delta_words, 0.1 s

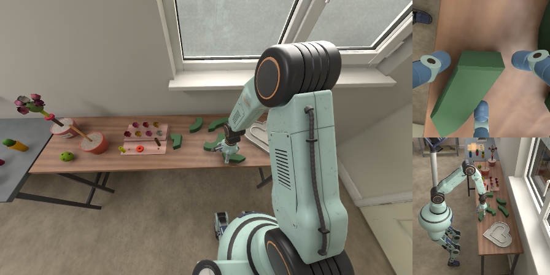R 120 728 343, 0 100 -1, 19 1 98, 71, tips 0 -44 146, 37 22 147, -37 22 147. Base. Camera 763, 0 85 53, 100 0 0

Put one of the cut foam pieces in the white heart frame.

R right 7 ccw 1 open 1t500500500i500500500m500500500 B500500500
